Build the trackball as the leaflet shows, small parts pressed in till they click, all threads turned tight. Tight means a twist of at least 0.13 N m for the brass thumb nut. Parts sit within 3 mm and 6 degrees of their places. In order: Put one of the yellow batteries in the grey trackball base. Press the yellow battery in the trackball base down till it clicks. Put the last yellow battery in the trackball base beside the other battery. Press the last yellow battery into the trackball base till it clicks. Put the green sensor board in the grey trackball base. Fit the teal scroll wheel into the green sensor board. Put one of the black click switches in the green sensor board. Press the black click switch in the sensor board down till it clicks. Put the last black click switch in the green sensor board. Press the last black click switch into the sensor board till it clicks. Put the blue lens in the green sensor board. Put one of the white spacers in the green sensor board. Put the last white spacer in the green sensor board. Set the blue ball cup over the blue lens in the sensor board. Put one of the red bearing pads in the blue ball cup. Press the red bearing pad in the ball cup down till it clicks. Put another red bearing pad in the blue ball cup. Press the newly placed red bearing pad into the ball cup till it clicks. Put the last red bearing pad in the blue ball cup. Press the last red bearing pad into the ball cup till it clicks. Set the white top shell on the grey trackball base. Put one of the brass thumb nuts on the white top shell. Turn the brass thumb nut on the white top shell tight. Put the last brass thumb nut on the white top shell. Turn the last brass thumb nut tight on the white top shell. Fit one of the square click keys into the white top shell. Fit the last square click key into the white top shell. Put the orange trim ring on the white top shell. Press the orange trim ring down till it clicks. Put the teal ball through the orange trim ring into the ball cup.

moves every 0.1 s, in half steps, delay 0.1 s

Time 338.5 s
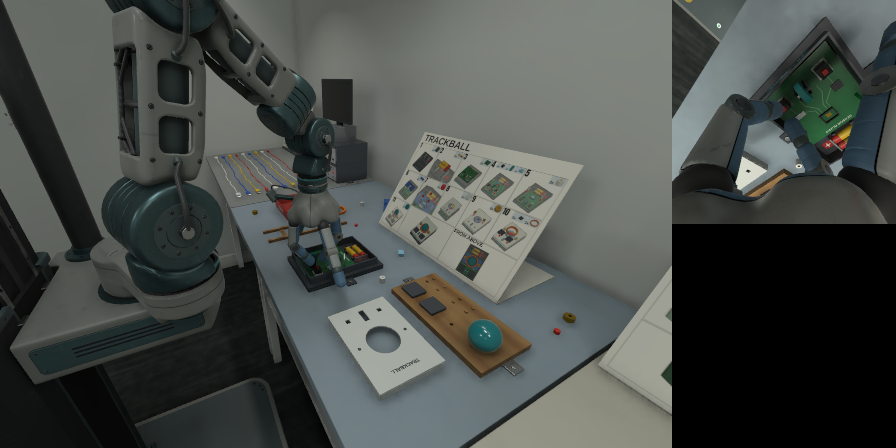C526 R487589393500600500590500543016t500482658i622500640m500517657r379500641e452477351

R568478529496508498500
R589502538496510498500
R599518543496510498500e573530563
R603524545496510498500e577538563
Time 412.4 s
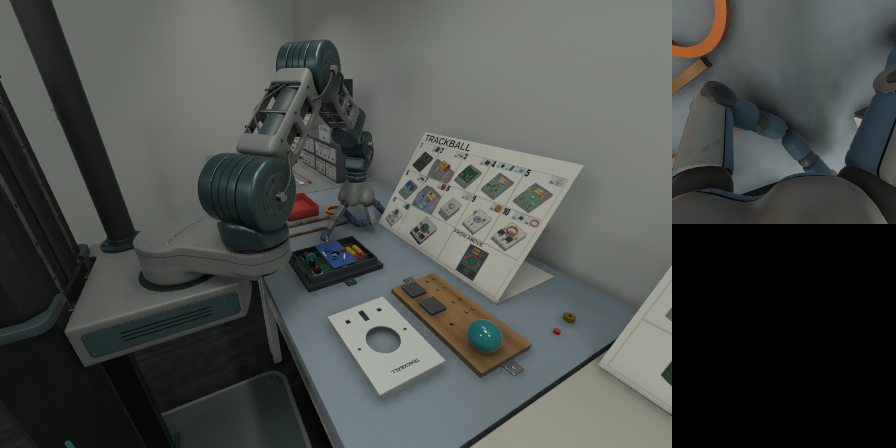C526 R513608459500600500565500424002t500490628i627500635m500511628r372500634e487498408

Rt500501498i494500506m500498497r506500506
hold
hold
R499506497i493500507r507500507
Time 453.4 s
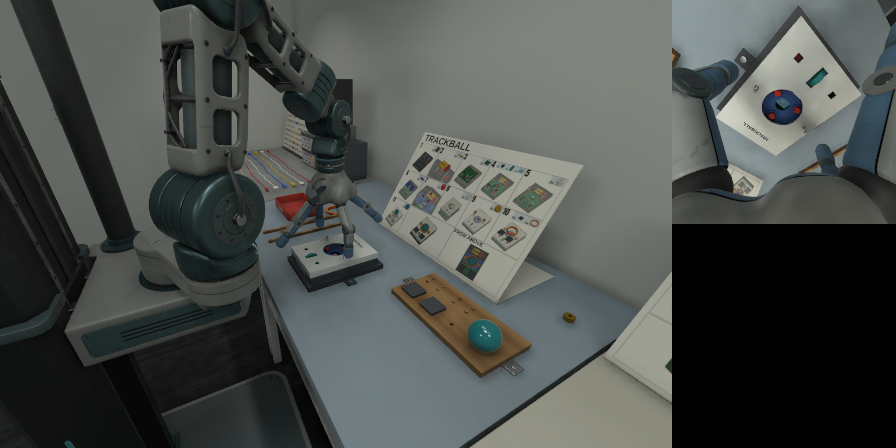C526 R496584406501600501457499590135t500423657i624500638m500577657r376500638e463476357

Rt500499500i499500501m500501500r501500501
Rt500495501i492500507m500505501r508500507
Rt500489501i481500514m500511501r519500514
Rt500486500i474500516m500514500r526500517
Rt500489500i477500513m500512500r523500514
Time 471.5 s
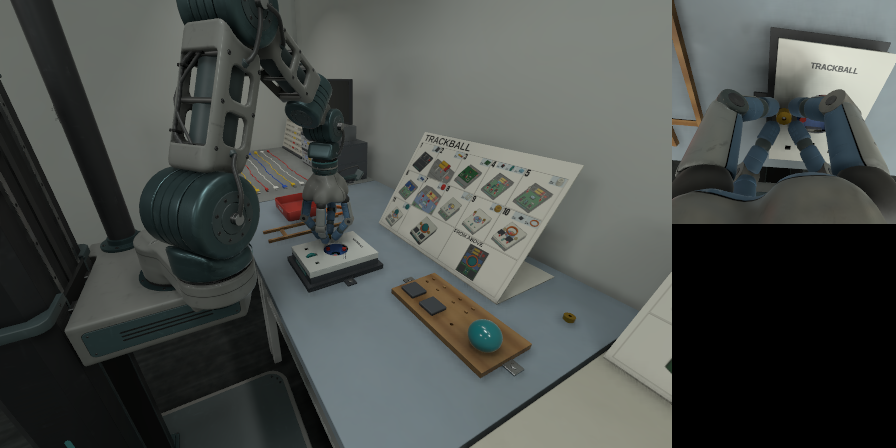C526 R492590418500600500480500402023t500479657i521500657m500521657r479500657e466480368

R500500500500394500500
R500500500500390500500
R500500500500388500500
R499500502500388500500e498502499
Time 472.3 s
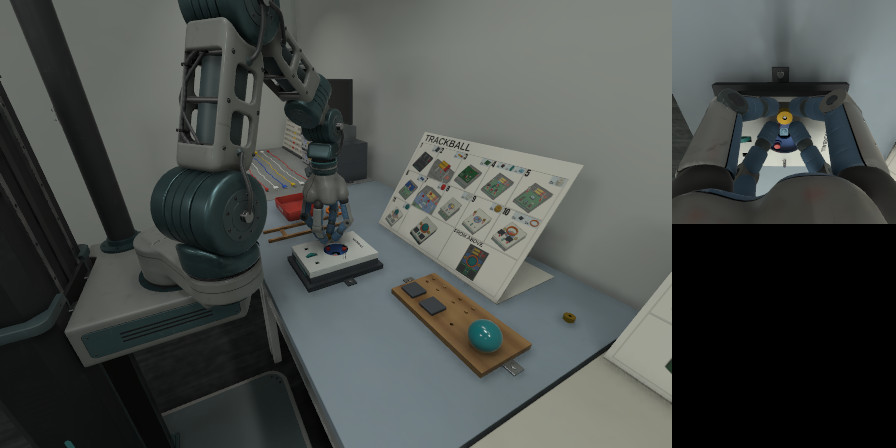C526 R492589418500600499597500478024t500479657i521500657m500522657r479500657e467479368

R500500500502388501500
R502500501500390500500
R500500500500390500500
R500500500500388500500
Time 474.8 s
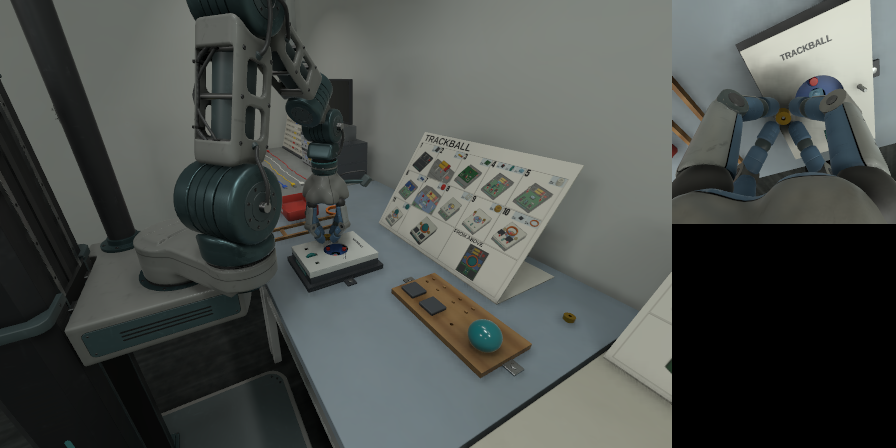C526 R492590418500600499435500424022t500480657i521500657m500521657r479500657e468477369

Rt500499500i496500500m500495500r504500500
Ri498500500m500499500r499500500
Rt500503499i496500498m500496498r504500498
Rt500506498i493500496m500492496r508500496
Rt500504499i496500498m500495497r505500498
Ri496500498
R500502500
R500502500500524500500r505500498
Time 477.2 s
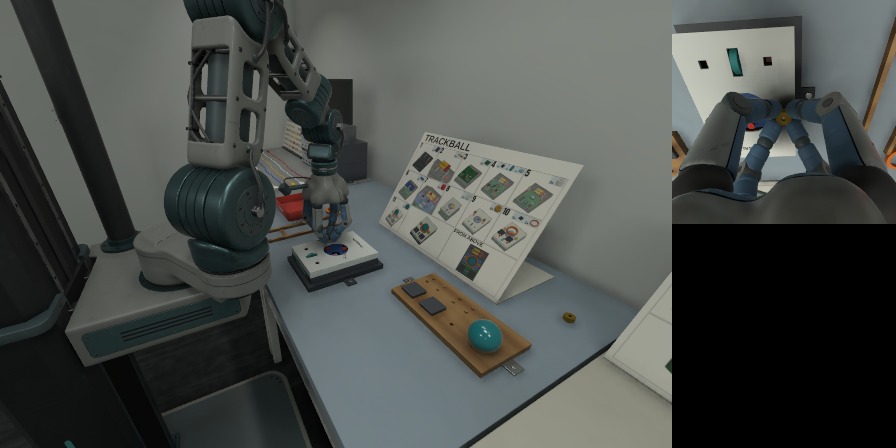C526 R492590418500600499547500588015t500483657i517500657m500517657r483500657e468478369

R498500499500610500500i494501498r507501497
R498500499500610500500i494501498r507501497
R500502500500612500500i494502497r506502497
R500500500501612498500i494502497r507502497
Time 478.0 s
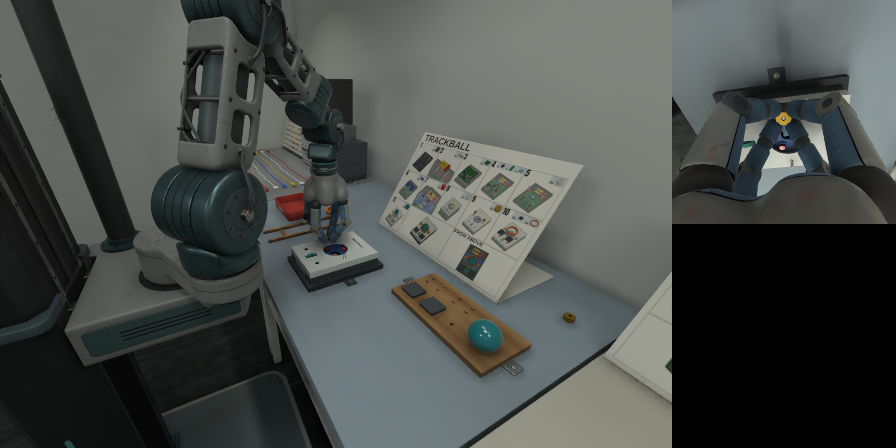C526 R492590418500600499584500446015t500483657i517500657m500516657r483500657e467479369

R500500500501612498500i494502498m501493497r507502497e493508496
R500500500500612500500i494502498m501493497r507502497
R500500500500612500500i494502498r507502497
R500500500500586500500i494502497m501492496r507502497
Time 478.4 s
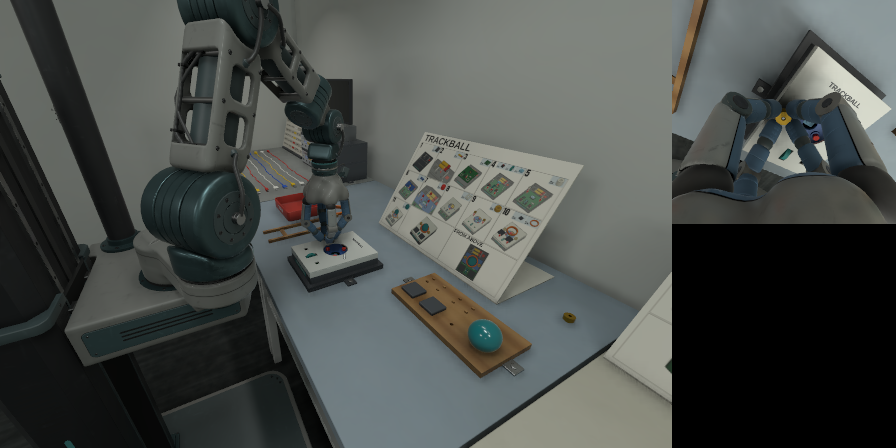C526 R492590418500600499517499401015t500483657i517500657m500516657r483500657e466480368

R500500500500542500500i494502497m501492496r507502497
Ri494502497m501492496r507502497
Ri494502497r507502497
Ri495502497m501493497r507502497
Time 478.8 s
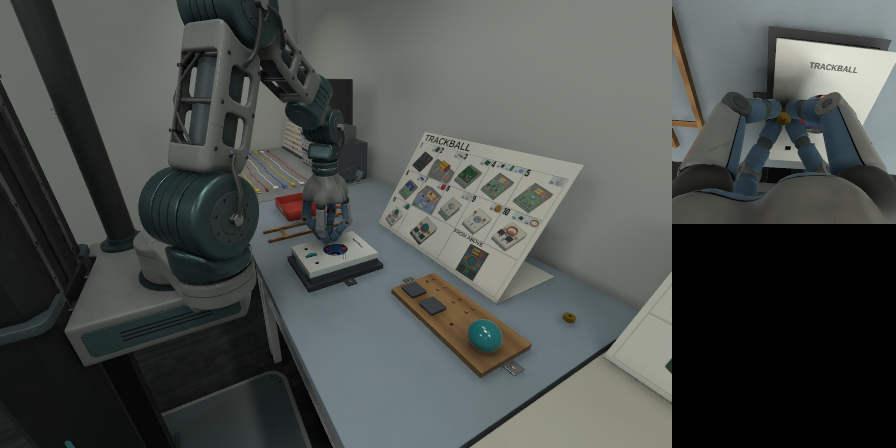C526 R492590418499600499477499403015t500483657i517500657m500516657r483500657e466480368

Rt500502499i497501499m500497499r503501499
R500498500t500501500i499500500m500500499r500500499
R500498500500476500500t500498500i502500500m500502500r498500500
R500498500500432500500t500497500i503500500m500503500r497500500
R500498500500400500500
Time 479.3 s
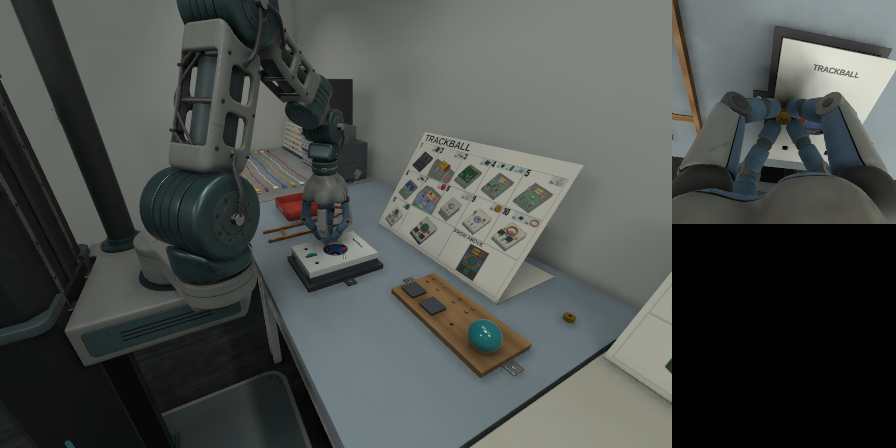C526 R492590418500600499491499400018t500481657i518500657m500518657r481500657e466480368

R500500500500390500500i502500500m500503500
R500500500500388500500t500499500i502500500r499500500
R500500500500388500500r499500500
R502500501502388501500m500501500
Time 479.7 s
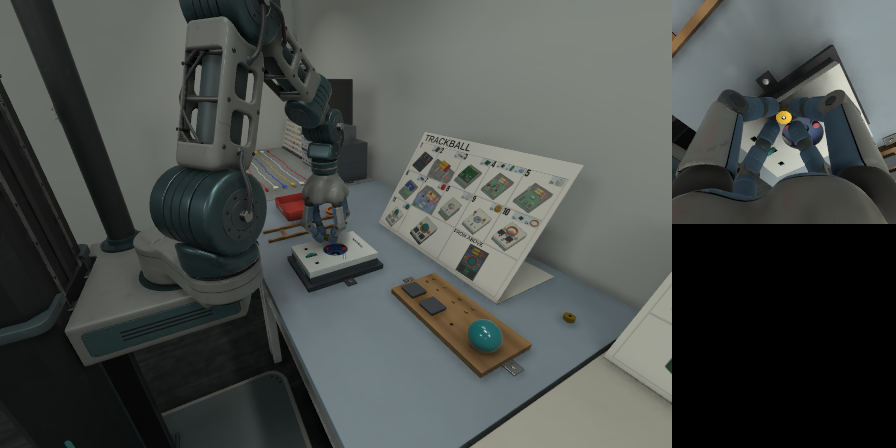C526 R492590418500600499567499425023t500479657i521500657m500521657r479500657e467479368

R500500500499388502500e499506502
R500500500500390500500
R498500499500390500500
R500500500500388500500
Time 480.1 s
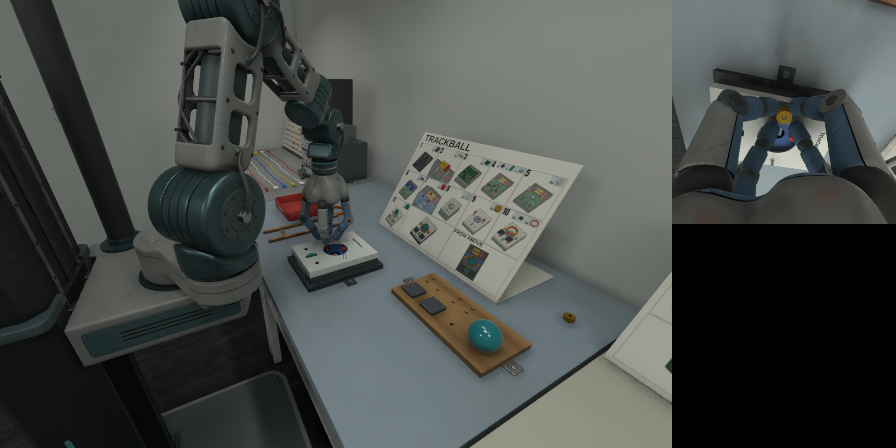C526 R492590418500600500600500498024t500479657i521500657m500522657r479500657e467479368

R502500501500388500500
R500500500499388502500
R500500500499390502500
R500500500500390500500
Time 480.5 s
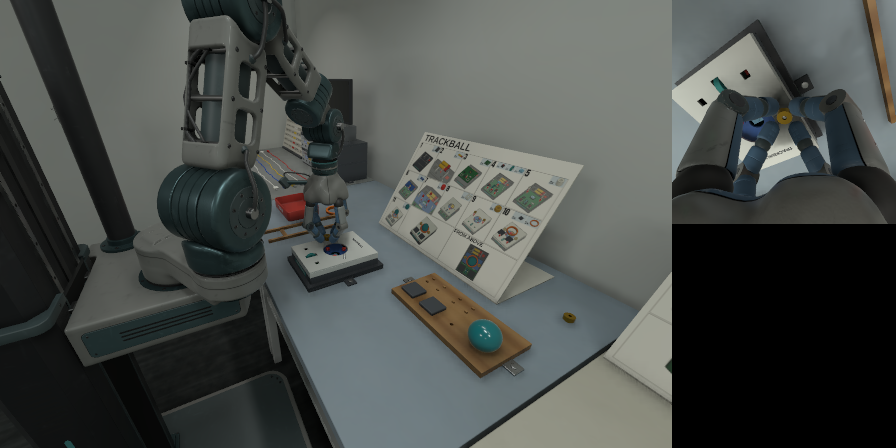C526 R492590418500600499568501573024t500479657i521500657m500522657r479500657e467478368

R500500500500388500500
R500500500500388500500
R500500500500388500500
R500500500500388500500
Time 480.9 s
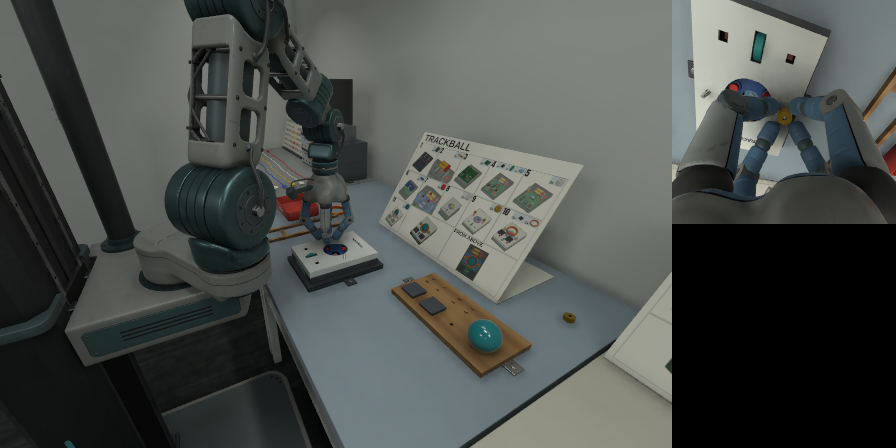C526 R492590418500600500492500600024t500479657i521500657m500522657r479500657e468477369

R500500500500390500500
R500500500500390500500
R500500500500388500500e498504499
R500500500500388500500
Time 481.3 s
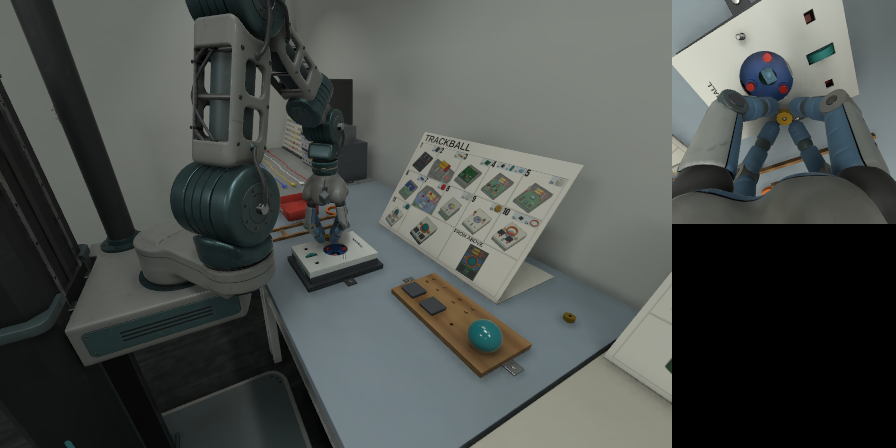C526 R492590418500600500421500562024t500479657i521500657m500522657r479500657e468477369

R498500499500390500500
R499498502500390500500
R500500500500388500500
R501500498500388500500
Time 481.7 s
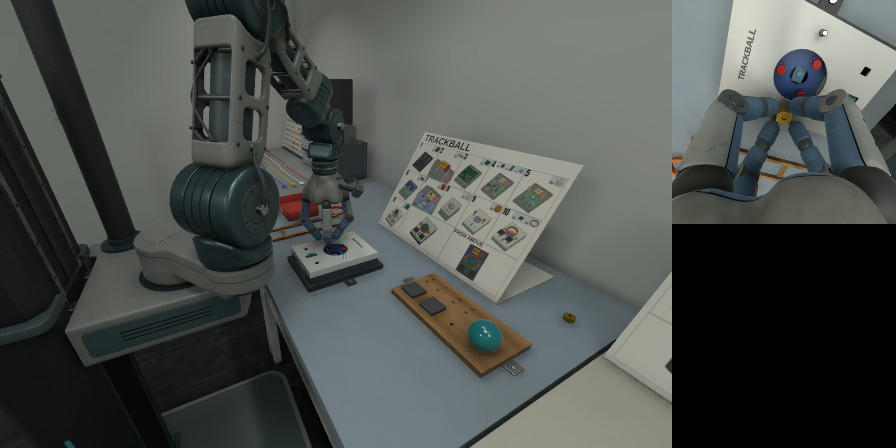C526 R492589418500600499401500484024t500479657i521500657m500522657r479500657e468477369

R500500500500388500500
R499500502500414500500
R500500500500458500500
hold
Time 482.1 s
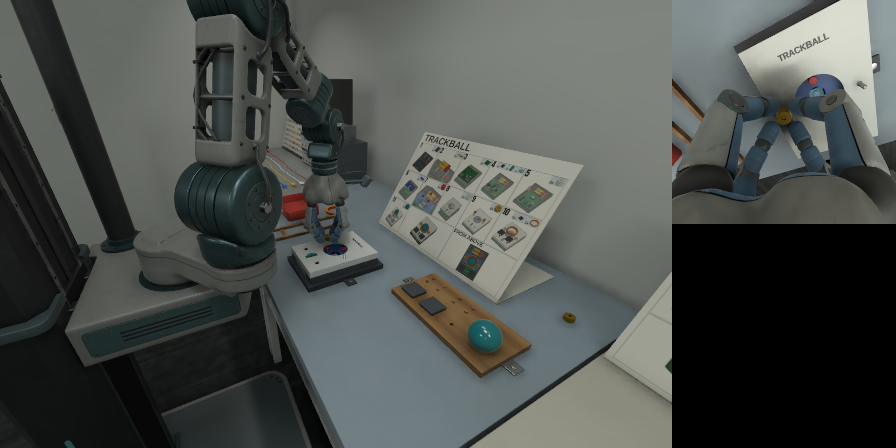C526 R492590418500600499434499425024t500479657i521500657m500522657r479500657e468477369

hold
hold
Rt500505500i495500500m500495500r505500500
hold
Rt500505500m500495500r505500500
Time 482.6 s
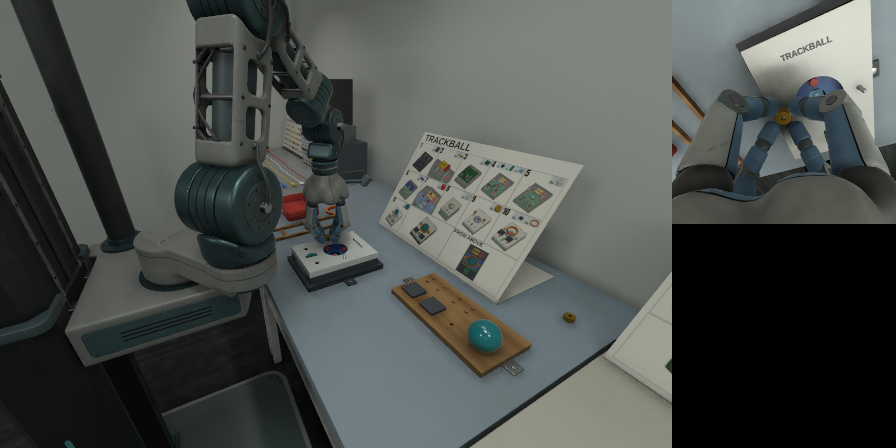C526 R492590418500600499435499424022t500480657i521500657m500521658r479500657e468477369

Rt500501500i495500500m500495500r505500500
Ri495500500m500499500r500500499
Rt500503499i498500499m500497499r503500499
R500502500t500506497i494500496m500493496r508500496
Rt500505498i496500497m500494497r507500497
hold
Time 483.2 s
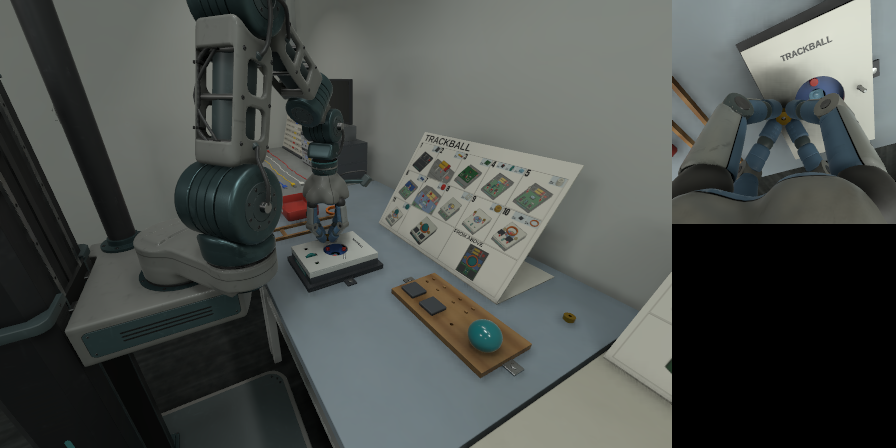C526 R492590418500600499435499424014t500484657i516500657m500516658r483500658e468477369

R500502500
R500502500500524500500
R500502500500568500500
R500502500500600500500t500505498i494500497m500493497r507500497
R500502500500612500500i493500497e496506495
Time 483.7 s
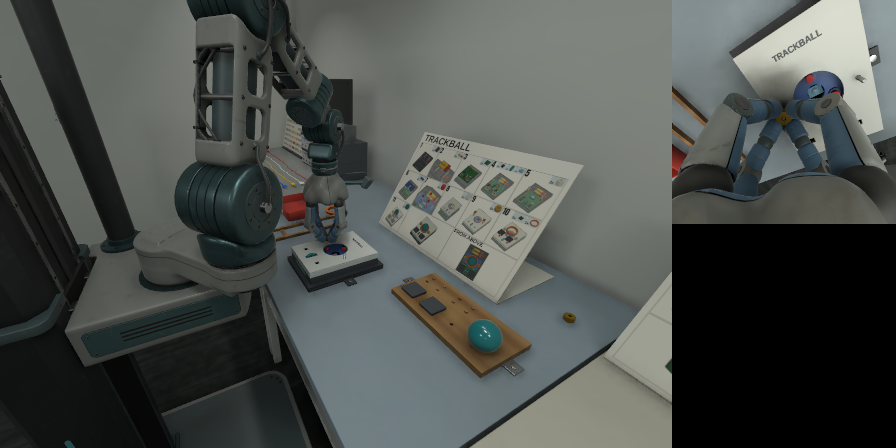C526 R492590418500600499420499440014t500484658i516500657m500516658r483500657e469477369

R500502500500614500500m500492496r508500496
R500500500500614500500
R502502501498612499500
R502502501498612499500
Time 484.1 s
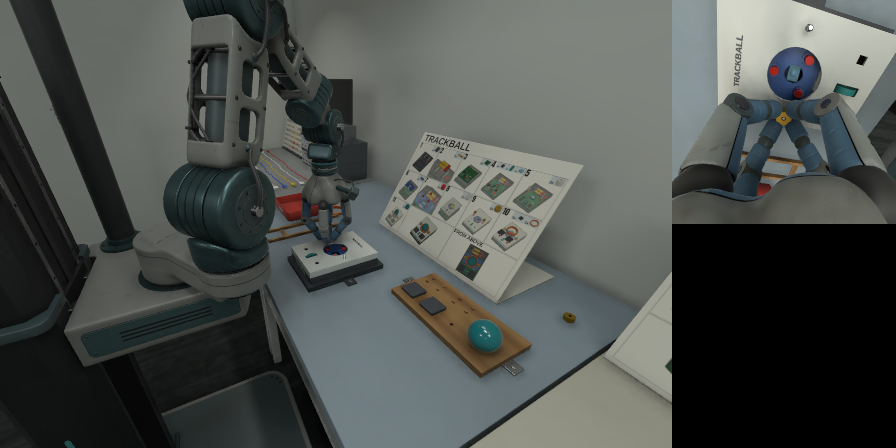C526 R492590418500600500402500519014t500484658i516500657m500516657r484500657e468477369

R500500500500612500500
R500500500500612500500
R501502498500612500500
R500502500500610500500
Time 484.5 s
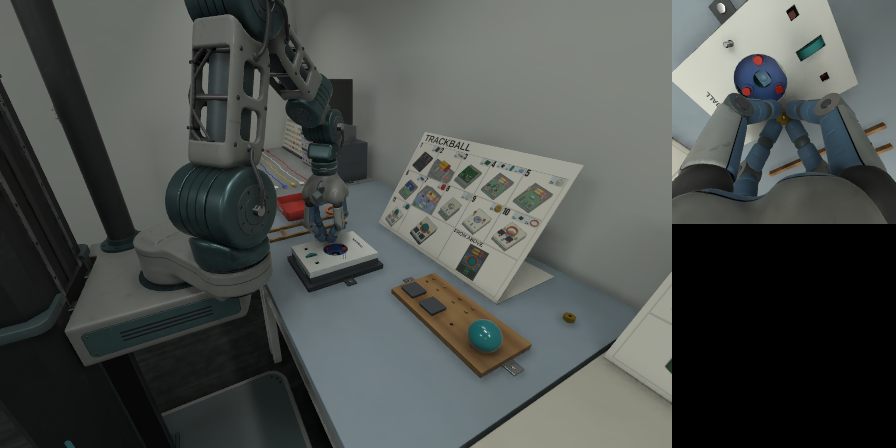C526 R492590418500600499447500585013t500484658i516500657m500516657r484500657e468477369

R500500500500610500500
R501500498500612500500e496506495
R501500498500612500500
R501500498500612500500
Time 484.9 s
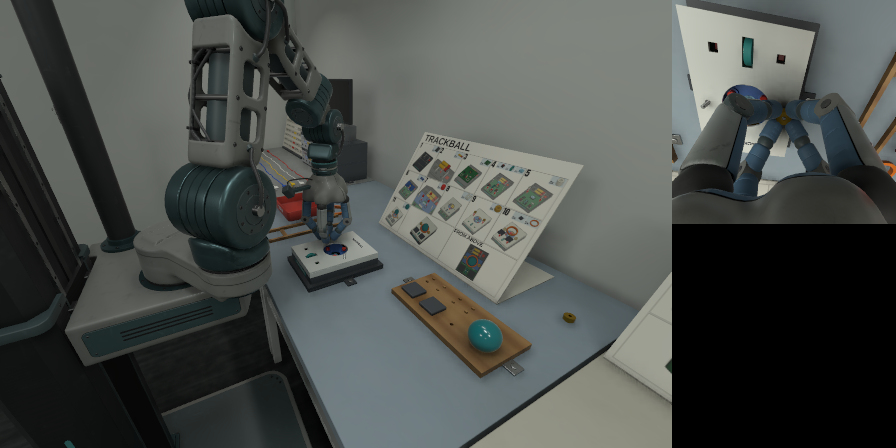C526 R492590418500600499527501596013t500484658i516500657m500516657r484500657e468478369

R502502501500612500500
R500500500500612500500
R500500500500612500500
R500500500500610500500
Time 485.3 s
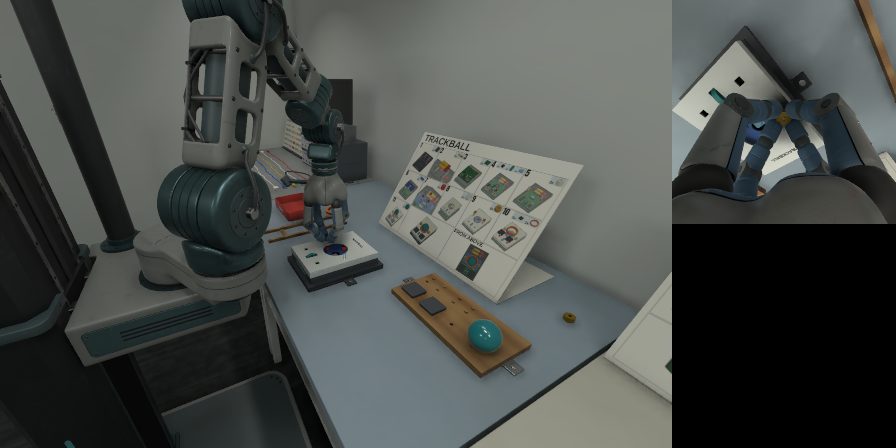C526 R492590418500600500589500545014t500484658i516500657m500516657r484500657e467478369

R500500500500610500500
R500500500500612500500e495506497
R500500500498612499500
R500500500499612497500
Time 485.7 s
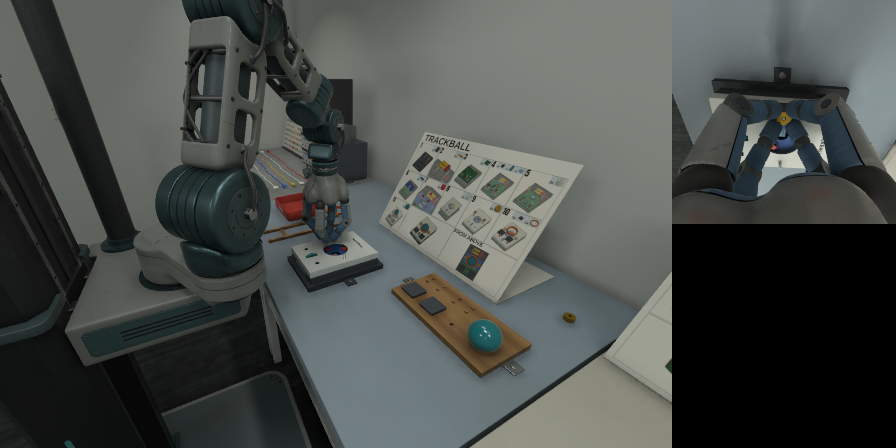C526 R492590418499600499594500465013t500484658i516500657m500516657r484500657e467479368

R500502500500612500500
R500500500501612498500
R500500500500610500500
R500500500500610500500
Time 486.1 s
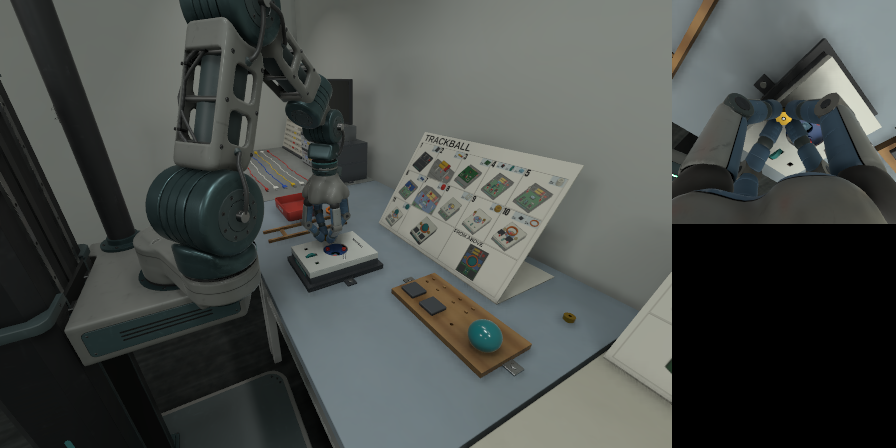C526 R492590418500600499537499407014t500484658i516500657m500516657r483500657e467479368

R500500500500586500500e494506494
R500500500500544500500
hold
Ri494499497m500494497r506499498
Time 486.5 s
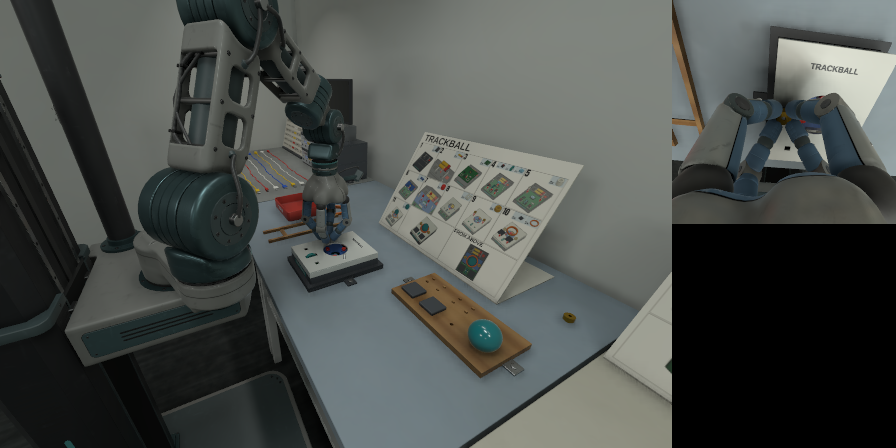C526 R492590418499600499478499402014t500484658i516500657m500516657r483500657e466480368

Rt500504498i495499497m500495497r505499498
Rt500502499i498500499m500497499r502500499
R500498500t500501500i500500501m500499500r500500499
R500498500500476500500t500498500i502500500m500502500r498500500
R500498500500432500500t500496500i504500500m500504500r496500500
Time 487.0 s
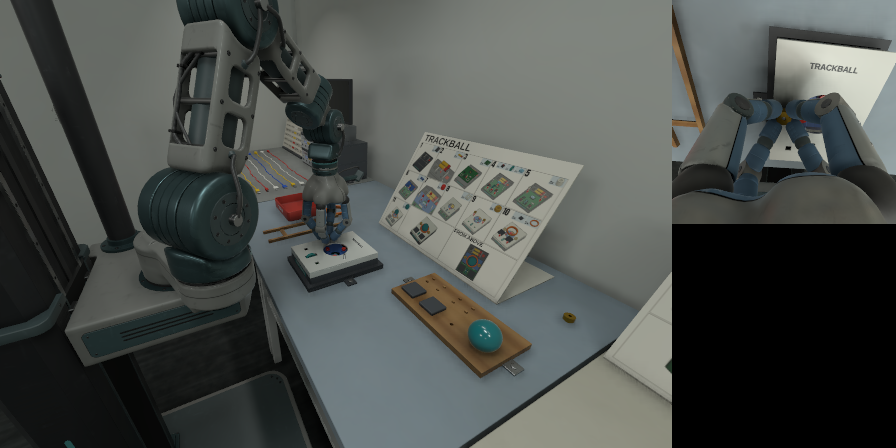C526 R492590418499600499478499403015t500483658i517500658m500517658r482500658e466480368

R500500500500400500500t500496500r496500500
R500500500500390500500t500496500i503500500r498500500
R500500500500388500500t500498500i502500500m500502500r499500500
R501500498500388500500
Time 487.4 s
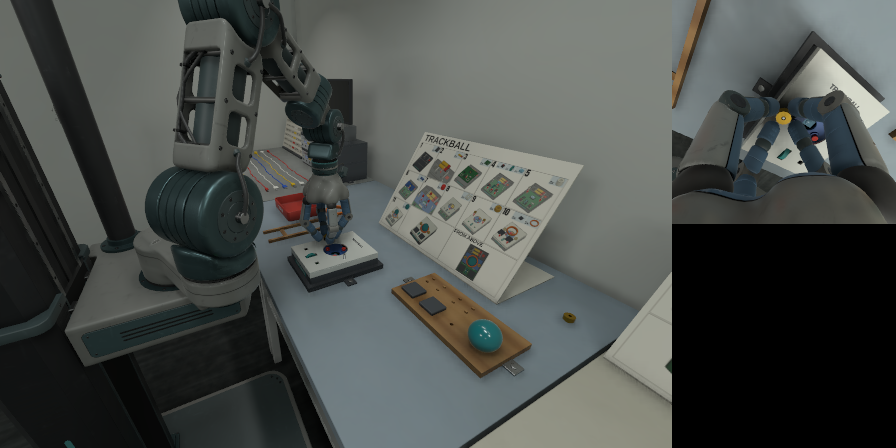C526 R492590418500600499540499408023t500479658i520500658m500521658r479500658e467479368

R500500500502388501500
R500500500502388501500
R500500500500388500500
R500500500500388500500
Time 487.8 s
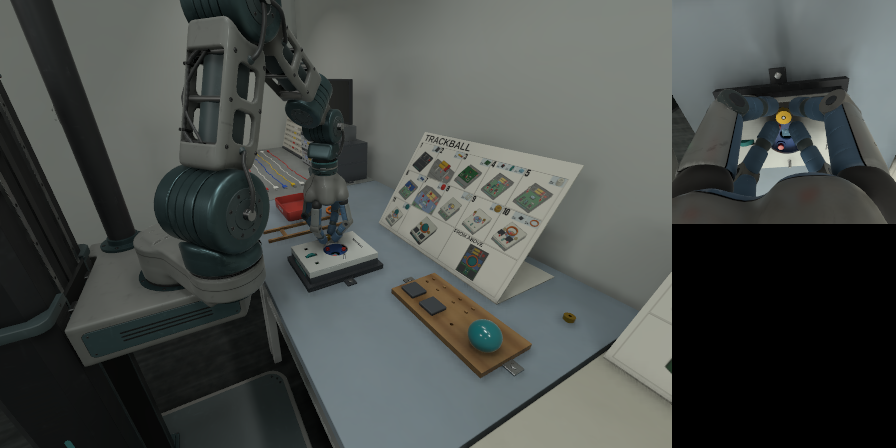C526 R492590418500600500595500468025t500478658i521500658m500522658r479500658e467478368

R500500500500390500500
R500500500500390500500e496504498
R500500500498388499500
R500498500500388500500
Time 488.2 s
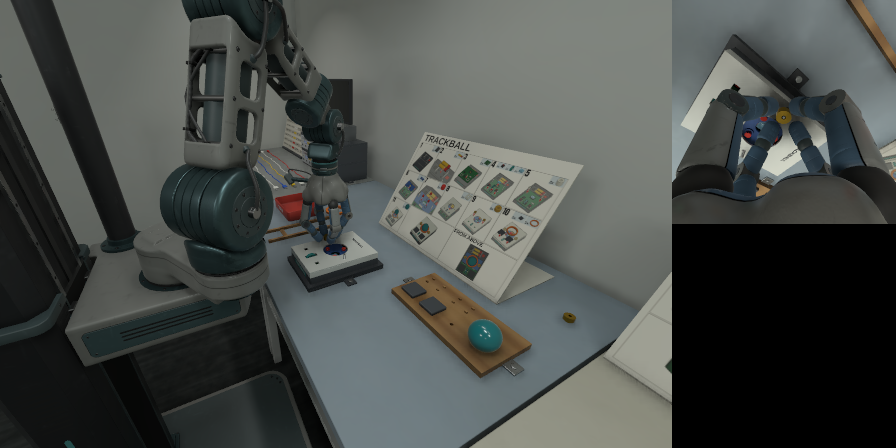C526 R492590418500600500588500548025t500478658i521500658m500522658r479500658e467478368

R501500503499388502500
R500500500499390502500
R498500499500390500500
R500500500500388500500
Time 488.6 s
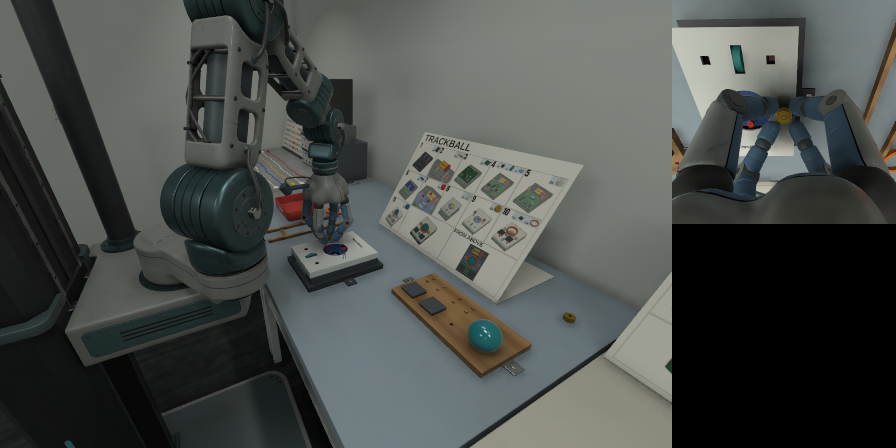C526 R492590418499600499523501597025t500478658i521500658m500522658r479500658e468478369

R500500500500388500500
R500500500500388500500
R500500500500390500500
R500500500500390500500
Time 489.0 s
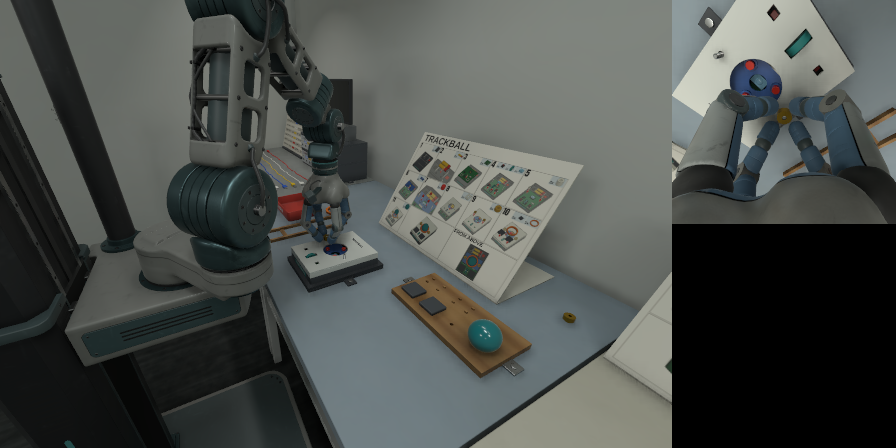C526 R492590418500600499444500583025t500478658i521500658m500522658r479500658e468477369

R500500500500388500500
R500500500500388500500
R500500500500388500500
R500500500500390500500
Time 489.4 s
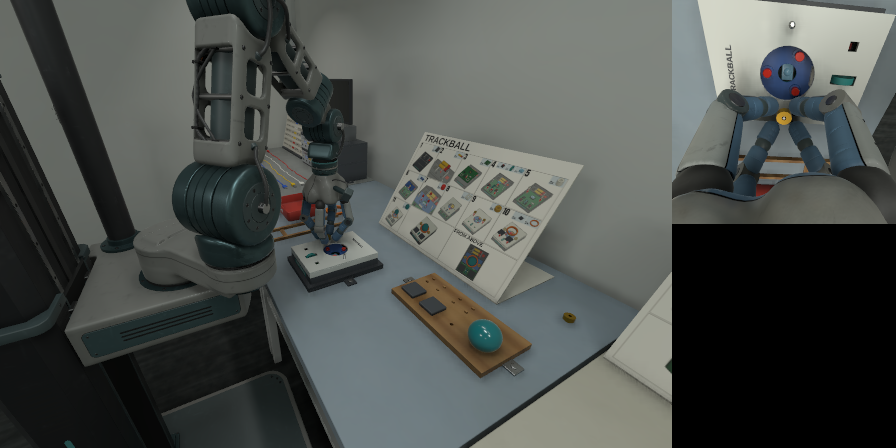C526 R492590418500600499401500514025t500478658i521500658m500522658r479500658e468477369

R500500500502390501500
R500500500502388501500e497504496
R500500500500412500500
R498498499500458500500
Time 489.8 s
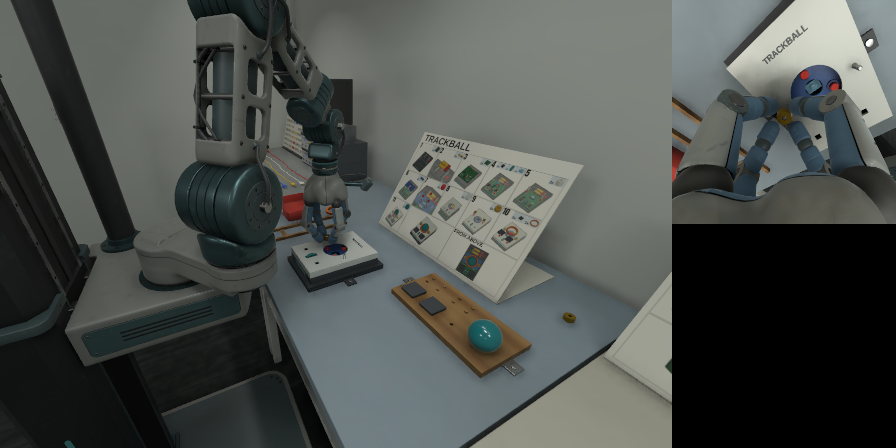C526 R492590418499600499422499437025t500478658i521500658m500522658r479500658e468477369

R502500501500490500500
hold
hold
Rt500506500i495500500m500494500r505500500
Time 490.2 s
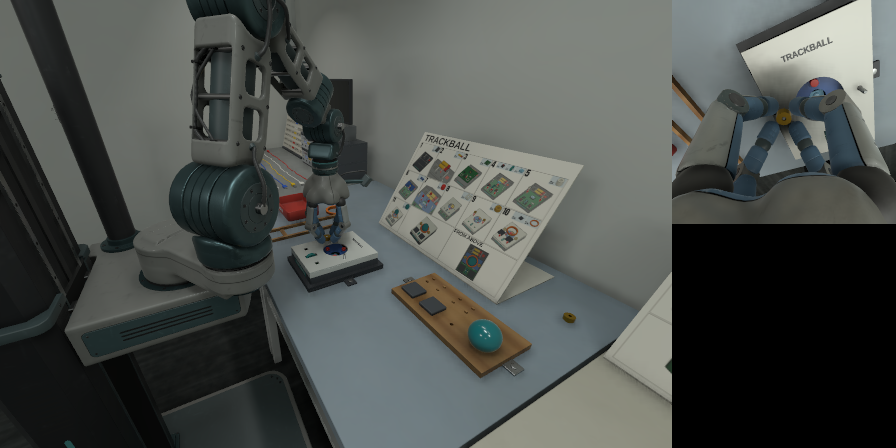C526 R492590418500600499436499423025t500478658i521500658m500522658r479500658e468477369

hold
Rt500506500i495500500m500494500r505500500
Rt500506500i495500500m500499500r501500500
Rt500502499i499500500m500497499r502500499
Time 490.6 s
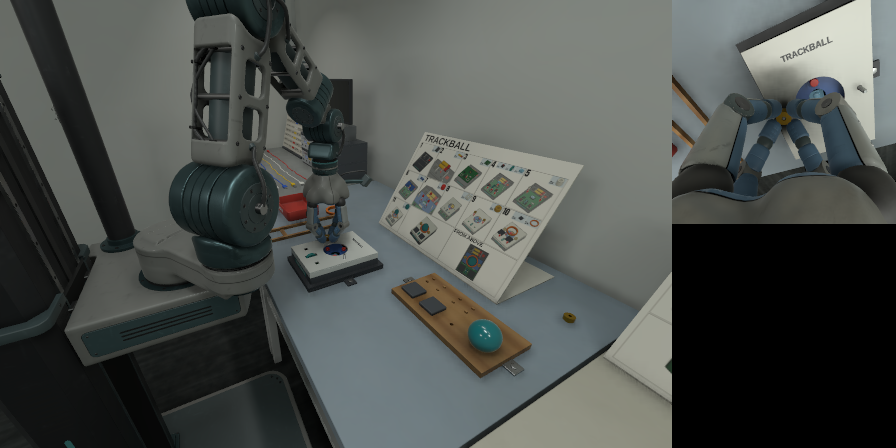C526 R492590418500600499435499424016t500484659i517500658m500518659r482500658e468477369

Rt500504497i495500497m500492496r507500497
Rt500504497i494500497m500491496
Rr507500497
Rm500493497
R500502500
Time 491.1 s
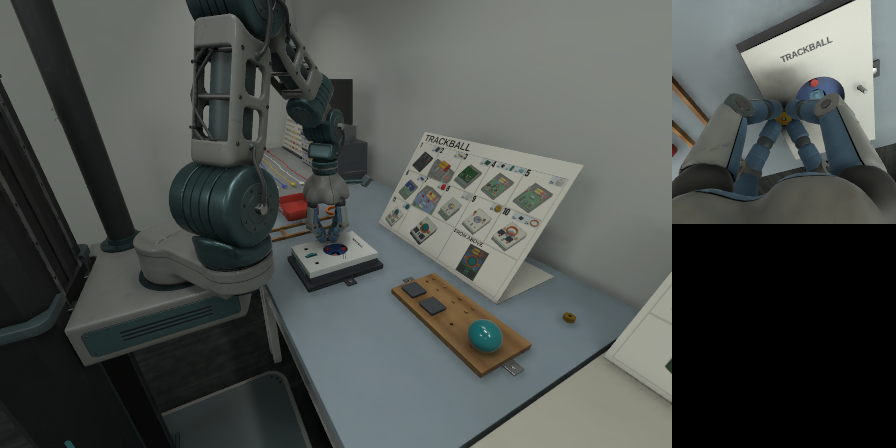C526 R492590418500600499435499424015t500484658i516500658m500517658r483500658e468477369

R500502500500524500500
R500502500500568500500
R500502500500600500500i494500497m500492496r507500497
R500502500500610500500t500505498m500491496r508500497
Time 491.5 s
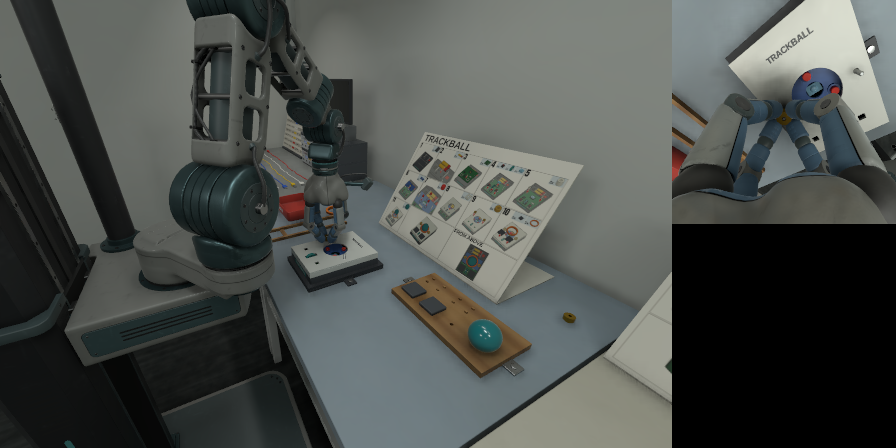C526 R492590418499600499414499448014t500484658i516500658m500517658r483500658e468477369

R500500500498612499500i493500496r508500496
R500500500498612499500
R500502500500612500500
R500500500500612500500e497504496
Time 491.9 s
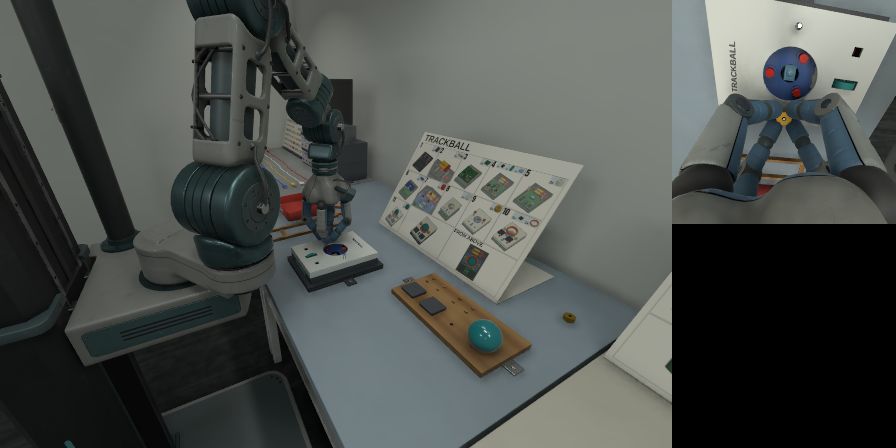C526 R492590418500600499404500528014t500484658i516500657m500517658r483500657e468477369

R502500501498612499500
R502500501498612499500
R502500501500612500500
R500500500500612500500
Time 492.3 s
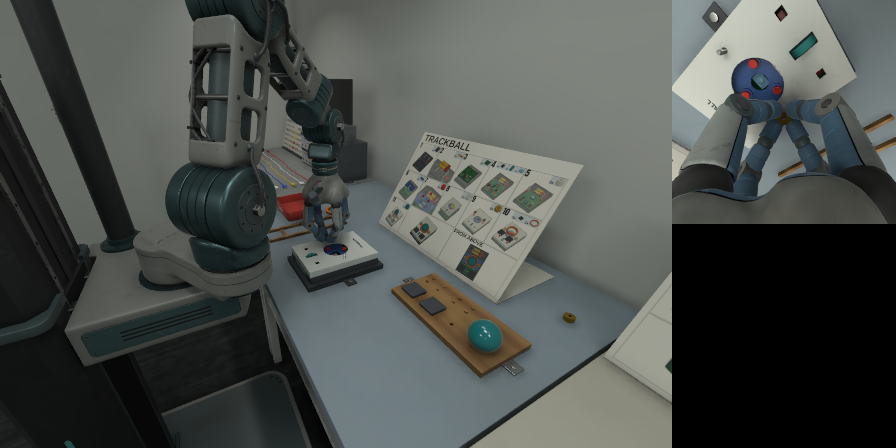C526 R492590418500600499457501590014t500484658i516500657m500517658r483500657e468477369

R500500500500612500500
R500500500500610500500e496506495
R500500500500610500500
R500500500500612500500
